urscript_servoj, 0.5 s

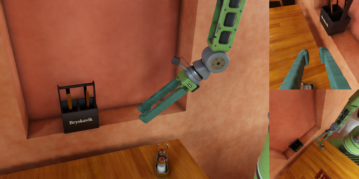R joints -79 39 135 -39 -41 -5, 46 578 138, -29 65 -70, 84 52 13, 32. Torso joints 105. Camera -680 247 644, 79 41 -45, 46 -89 0
servoj([-1.3833, 0.6831, 2.3480, -0.6804, -0.7119, -0.0881])
rq_move(197)
set_torso([0.105])

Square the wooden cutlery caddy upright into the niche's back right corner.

servoj([-1.4052, 0.6143, 2.1348, -0.8998, -0.5660, 0.0563])
rq_move(191)
